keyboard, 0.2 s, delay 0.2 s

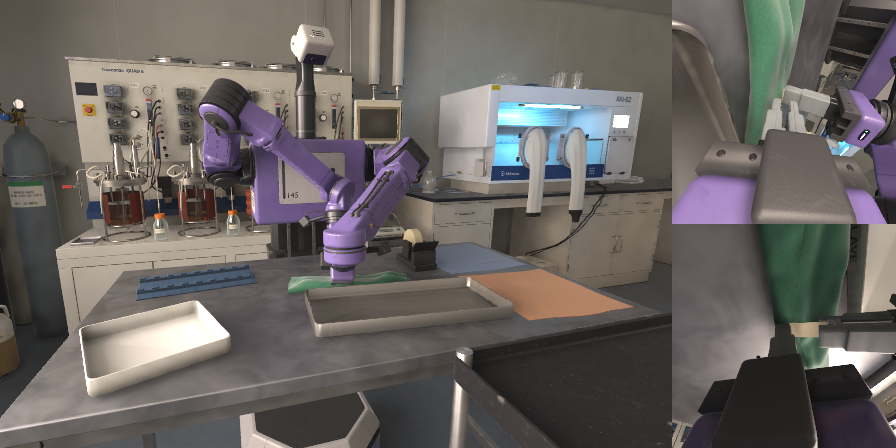R 7 306 888, 1 96 -28, 4 -28 -96, 0. L 9 287 834, -3 54 84, -2 -84 54, 11. Base. Camera 330, 0 20 98, 100 0 0

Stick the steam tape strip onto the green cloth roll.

L> d1 r2 s7
